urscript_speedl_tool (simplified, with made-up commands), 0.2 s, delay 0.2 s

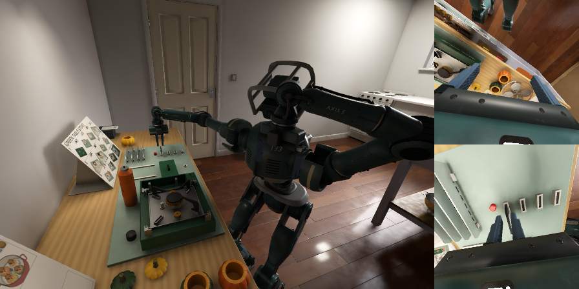R -353 526 1138, 1 100 0, 94 0 33, 18. L 182 292 498, 0 100 0, 67 0 -74, 110. Base. Camera 618, 1 42 91, 100 -2 0

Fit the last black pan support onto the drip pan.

right: speedl(in_tool([-0.001, 0.000, 0.085, 0.03, 0.03, 0.00]), a=5)
right: rq_move(212)
left: speedl(in_tool([0.000, 0.000, 0.000, 0.00, 0.00, 0.00]), a=5)
left: rq_move(0)
set_base([0.000, 0.000, 0.00])
